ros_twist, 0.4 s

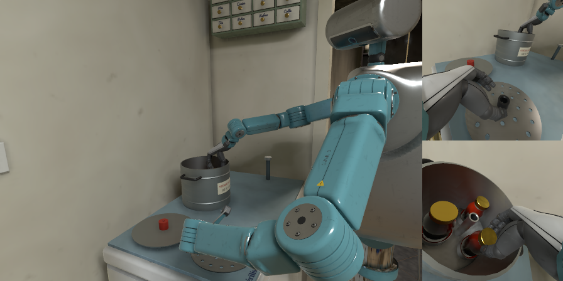R 627 -80 144, 0 0 -100, 100 -3 0, 36, tips 15 18 124, 24 70 125, 6 69 125. L 388 279 67, -15 -71 -68, -98 21 0, 58, tips 15 -10 125, 21 -83 125, 5 -83 125. Base. Camera -12 837 504, 57 -80 -19, -81 -58 -4

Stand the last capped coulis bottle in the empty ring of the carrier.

right_twist: {linear: {x: 0.000, y: 0.000, z: -0.003}, angular: {x: 0.00, y: 0.00, z: 0.00}}
right_gripper: {position: 0.021}
right_thumb: {thumb_x: -0.003, thumb_y: -0.030, thumb_z: 0.010}
right_index: {index_x: 0.002, index_y: 0.016, index_z: 0.007}
right_middle: {middle_x: 0.001, middle_y: 0.011, middle_z: 0.007}
left_twist: {linear: {x: -0.001, y: -0.001, z: -0.003}, angular: {x: 0.00, y: 0.00, z: 0.00}}
left_gripper: {position: 0.058}
left_thumb: {thumb_x: 0.000, thumb_y: 0.000, thumb_z: 0.000}
left_index: {index_x: 0.000, index_y: 0.000, index_z: 0.000}
left_middle: {middle_x: 0.000, middle_y: 0.000, middle_z: 0.000}
cmd_vel: {linear: {x: 0.000, y: 0.000}, angular: {z: 0.000}}
